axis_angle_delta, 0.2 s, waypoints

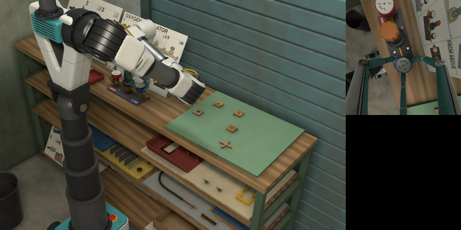R 421 54 927, 1 14 -99, 65 -75 -10, 56, tips 0 -34 200, 29 17 200, -30 17 199. Base. Camera -761 -1120 1971, 62 52 -59, 64 -77 1

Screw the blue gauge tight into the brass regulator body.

position: 0.0 0.0 1.6; rotation: -0.96 0.29 0.01 0.2; gripper: 6.7; thumb: 0.0 -0.6 0.0; index: 0.6 0.3 0.0; middle: -0.5 0.4 0.0
base: 0.0 0.0 0.0
